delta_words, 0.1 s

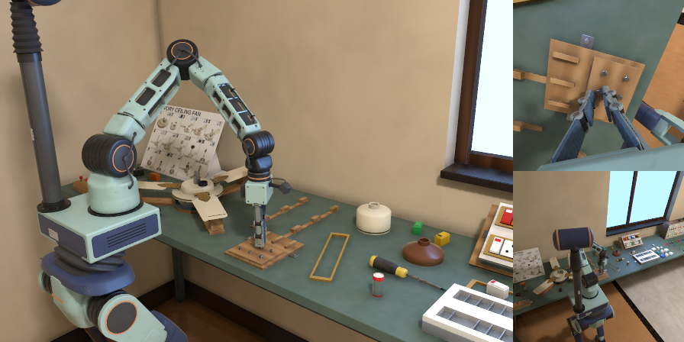R -6 643 1324, 0 100 0, -22 0 -98, 17. Base. Camera 689, -1 31 95, 100 3 0

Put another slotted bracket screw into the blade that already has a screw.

R down 9 tipaway 0
